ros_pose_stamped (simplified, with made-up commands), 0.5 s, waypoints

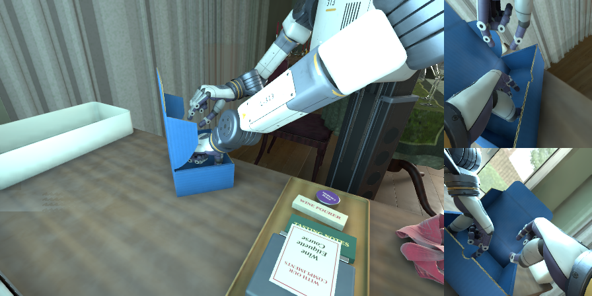R 519 -43 860, 65 11 -75, 69 32 65, 20, tips 15 22 125, 15 72 126, 6 44 74, -10 40 66, -21 39 60. L 510 39 752, -1 -23 -97, -52 83 -19, 24, tips 15 -19 124, 15 -74 125, 6 -43 74, -10 -40 66, -21 -39 60. Camera 632 576 1099, -26 -84 -47, -96 29 2
right_pose: {position: {x: 0.5186, y: -0.0431, z: 0.8600}, orientation: {x: 0.530, y: 0.772, z: 0.246, w: 0.251}}
right_gripper: {position: 0.0201}
right_thumb: {thumb_x: 0.0149, thumb_y: 0.0225, thumb_z: 0.1247}
right_index: {index_x: 0.0149, index_y: 0.0715, index_z: 0.1256}
right_middle: {middle_x: 0.0058, middle_y: 0.0436, middle_z: 0.0745}
right_ring: {ring_x: -0.0095, ring_y: 0.0405, ring_z: 0.0660}
right_little: {little_x: -0.0209, little_y: 0.0391, little_z: 0.0596}
left_pose: {position: {x: 0.5099, y: 0.0394, z: 0.7521}, orientation: {x: 0.267, y: -0.956, z: 0.111, w: 0.039}}
left_gripper: {position: 0.0244}
left_thumb: {thumb_x: 0.0149, thumb_y: -0.0194, thumb_z: 0.1236}
left_index: {index_x: 0.0150, index_y: -0.0742, index_z: 0.1251}
left_middle: {middle_x: 0.0058, middle_y: -0.0435, middle_z: 0.0739}
left_ring: {ring_x: -0.0098, ring_y: -0.0402, ring_z: 0.0661}
left_little: {little_x: -0.0214, little_y: -0.0389, little_z: 0.0595}

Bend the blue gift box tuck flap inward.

right_pose: {position: {x: 0.5330, y: -0.0404, z: 0.9392}, orientation: {x: 0.628, y: 0.749, z: 0.178, w: 0.117}}
right_gripper: {position: 0.0165}
right_thumb: {thumb_x: 0.0149, thumb_y: 0.0244, thumb_z: 0.1247}
right_index: {index_x: 0.0150, index_y: 0.0689, index_z: 0.1256}
right_middle: {middle_x: 0.0057, middle_y: 0.0438, middle_z: 0.0747}
right_ring: {ring_x: -0.0096, ring_y: 0.0405, ring_z: 0.0662}
right_little: {little_x: -0.0210, little_y: 0.0387, little_z: 0.0597}
left_pose: {position: {x: 0.5089, y: 0.0403, z: 0.7354}, orientation: {x: 0.266, y: -0.956, z: 0.118, w: 0.042}}
left_gripper: {position: 0.0299}
left_thumb: {thumb_x: 0.0142, thumb_y: -0.0136, thumb_z: 0.1248}
left_index: {index_x: 0.0147, index_y: -0.0738, index_z: 0.1251}
left_middle: {middle_x: 0.0057, middle_y: -0.0435, middle_z: 0.0739}
left_ring: {ring_x: -0.0098, ring_y: -0.0403, ring_z: 0.0655}
left_little: {little_x: -0.0212, little_y: -0.0390, little_z: 0.0596}
